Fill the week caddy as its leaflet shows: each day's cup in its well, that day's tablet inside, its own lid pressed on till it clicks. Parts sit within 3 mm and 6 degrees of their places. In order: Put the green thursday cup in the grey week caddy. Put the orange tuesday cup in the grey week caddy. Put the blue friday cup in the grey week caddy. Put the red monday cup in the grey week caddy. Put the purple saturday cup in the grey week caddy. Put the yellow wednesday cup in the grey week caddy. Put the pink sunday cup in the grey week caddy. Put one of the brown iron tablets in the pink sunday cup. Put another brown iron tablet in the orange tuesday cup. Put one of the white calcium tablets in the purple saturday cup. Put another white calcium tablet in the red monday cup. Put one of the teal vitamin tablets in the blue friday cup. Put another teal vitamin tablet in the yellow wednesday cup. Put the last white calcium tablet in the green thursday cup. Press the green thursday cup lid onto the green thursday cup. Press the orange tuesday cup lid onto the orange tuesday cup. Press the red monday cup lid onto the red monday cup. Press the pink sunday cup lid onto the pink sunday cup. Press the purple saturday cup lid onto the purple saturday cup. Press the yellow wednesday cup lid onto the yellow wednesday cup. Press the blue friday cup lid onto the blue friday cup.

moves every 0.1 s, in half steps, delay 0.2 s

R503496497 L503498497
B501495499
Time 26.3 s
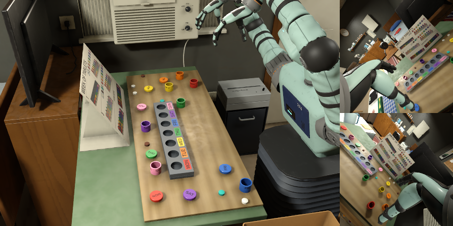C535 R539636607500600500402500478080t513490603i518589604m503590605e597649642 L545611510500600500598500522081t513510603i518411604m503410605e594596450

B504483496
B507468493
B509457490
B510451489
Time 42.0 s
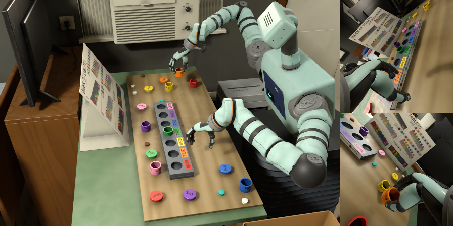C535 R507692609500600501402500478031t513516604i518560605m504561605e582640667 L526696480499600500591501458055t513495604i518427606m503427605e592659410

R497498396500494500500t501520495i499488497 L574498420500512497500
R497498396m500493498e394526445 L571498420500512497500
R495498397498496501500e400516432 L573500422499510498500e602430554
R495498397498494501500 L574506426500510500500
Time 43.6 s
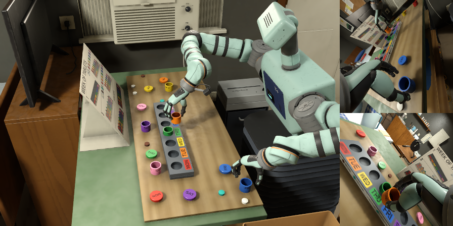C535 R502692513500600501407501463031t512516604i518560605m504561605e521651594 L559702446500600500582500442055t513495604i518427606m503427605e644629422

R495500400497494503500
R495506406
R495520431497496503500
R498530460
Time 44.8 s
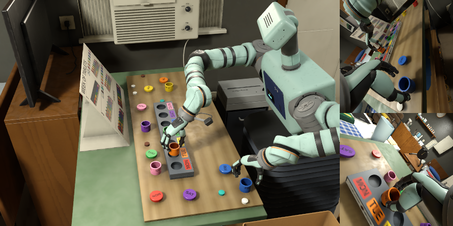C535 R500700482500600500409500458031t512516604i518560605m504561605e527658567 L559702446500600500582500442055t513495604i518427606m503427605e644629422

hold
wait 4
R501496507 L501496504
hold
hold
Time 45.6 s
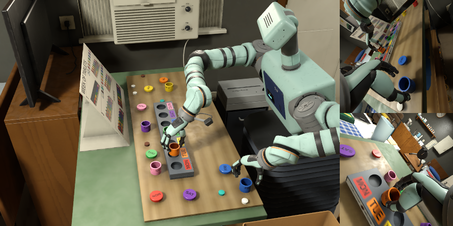C535 R500700482499600500409500458031t512516604i518560605m504561605e527658567 L559702446500600500582500442055t513495604i518427606m503427605e644629422

hold
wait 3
R500500503
R498506501
R500510500
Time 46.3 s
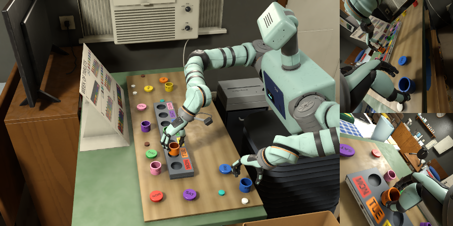C535 R500700482499600500409500458031t512516604i518560605m504561605e526658568 L559702446500600500582500442055t513495604i518427606m503427605e644629422

R501514502
R503516503
R503514503
R501508502
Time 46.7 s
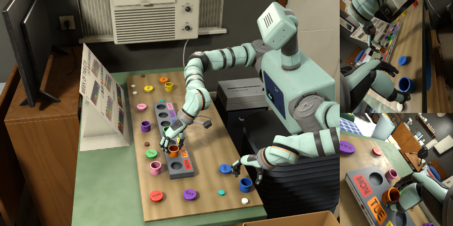C535 R500703482500600500409500458031t512516604i518560605m504561605e526660567 L559702446500600500582500442055t513495604i518427606m503427605e644629422

hold
hold
R503498503500498500500t501514497i500491498m500495499 L500518503t500496500i500501500m500503500
Rt500505500i500497500m500498500 L501536504t500491500i500507500m500508500
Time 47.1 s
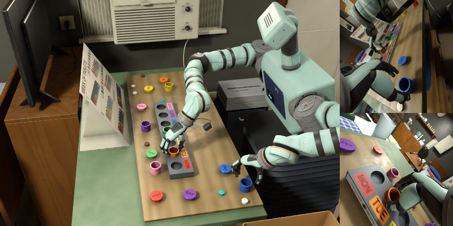C535 R500705482500600500409500458031t512516604i518560605m504561605e526661567 L559702446500600500582500442055t513495604i518427606m503427605e644629422

Rt500499500i500501500m500501500 L501530504t500487500i500511500m500512500
Rt500499500i500501500m500501500 L501512502t500489500i500511500m500511500
Rt500499500i500502500m500502500 L501502502t500496500i500505500m500505500
R501494504t500498500i500502500m500502500 Lt500501500m500500499
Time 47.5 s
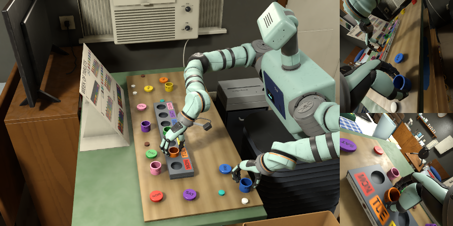C535 R500705482500600500409500458035t512514604i518562605m503562605e526661567 L559708446500600500582500442035t513485605i518437606m503437605e641630420

R500482503t500495500i500506500m500506500 Lt500493499i499506499m500502499
R502470506t500491500i500510500m500510500 Lt501484497i499510498m500504499
R509462529500498500500t500493500 Lt501479495i499513497m500506499
R514458558500496500500 L501492502t502481495
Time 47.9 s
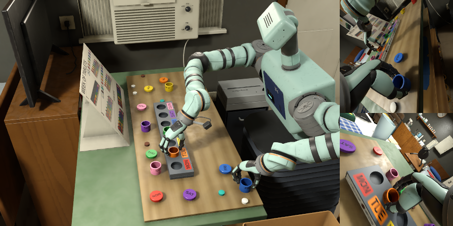C535 R499703482500600500409500458042t512511604i518566606m503566605e526661567 L559708447500600500582500442034t513484605i518438606m503438605e640630420

R517470587500494500500 L500466503t502480495i500515496m501508498
R521486604500494497500 L496440508500496500500m501509498
R524494610500494497500t501500500 L479428525500494500500
R524496610502494499500 L459432544500492500500t501480495
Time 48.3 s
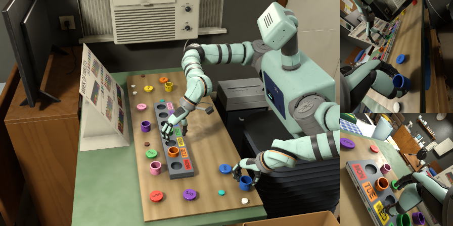C535 R502697496499600500411499454054t512506604i518573606m503573605e523656580 L558704446500600500582500443032t513483604i518439605m503438605e642630420

R521498610503494497500 L442458561499492498500
R521498610503494497500 L432484575500492500500t501482495i498512497m500507498
R521500610502494499500 L435494585501492502500t501483496
R524498610502496499500 L441496588501490502500m500506498e359638440
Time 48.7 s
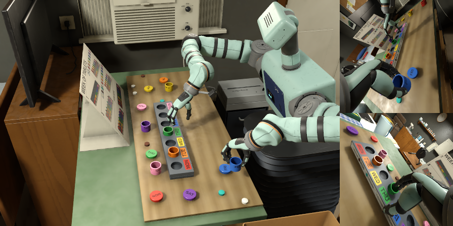C535 R507696523499600500413499450054t513506604i518573606m503573605e522655610 L546693459501600499585499448031t513483604i519439605m503439605e629632415

R525498612502496499500 L442496587503488503500t501483496e342642470
R525498612502494499500 L442494590500490503500
R525498612503494497500 L441496588500490503500
R522498611502494496500 L438498588498492501500
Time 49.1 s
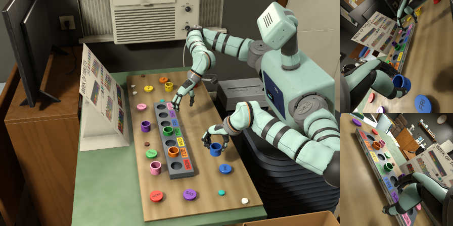C535 R512697544499600499415499447054t513506604i518573606m503573605e528655629 L534692475501600501589500454032t513483604i517439605m503439605e606654408

R512496602500494497500 L437498586498492501500
R504496593502494499500 L438498585500492503500t501482495
R503498588502496499500 L438500582500492503500
R505498587500496500500 L437500581498492501500
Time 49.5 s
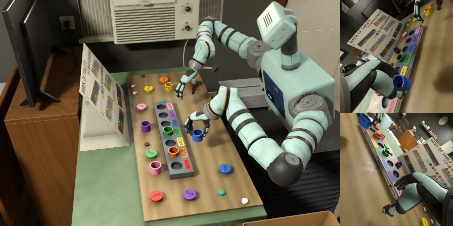C535 R515696567500600500418500443054t513506604i518573606m503573605e545653652 L520692494501600500592500461032t513483604i517439605m503439605e576664418

R507496590500496500500 L438498582498492501500t501480495i500513497m501507498
R513496591502496499500 L438498582500492503500i500514497
R520496587502496499500 L438502582500490503500t501479495
R526498585500496500500 L442506577501490502500
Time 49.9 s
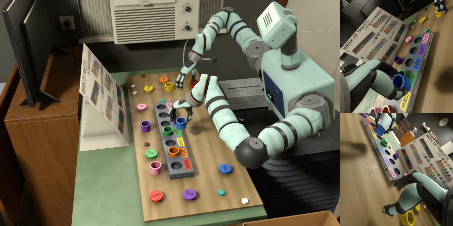C535 R516697587500600500420500440054t513506604i518573606m503573605e568646665 L505692513501600500594499467032t513483604i518439605m503439605e556665435

R532500585500494500500 L455516558501494502500t501480495i499513497
R537504579e584476495 L471526537500496503500t501481496i499512497
R531516560502496499500e554494497 L487524516t501482496e491524523
R523528538502496499500 L497518503t501483496i499511497m501506498
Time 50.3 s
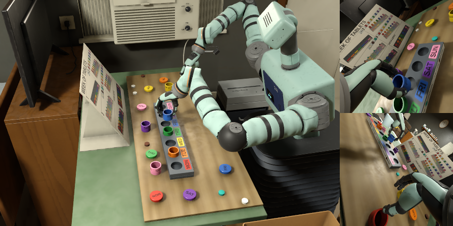C535 R522697608499600499422499438054t513506604i518573606m503573605e597633666 L493695529501600500596499473032t513483604i518440605m503439605e545666455

R512520518 L500514497
L500508497m500506499
L503506497
L504502499t501481495i499512497
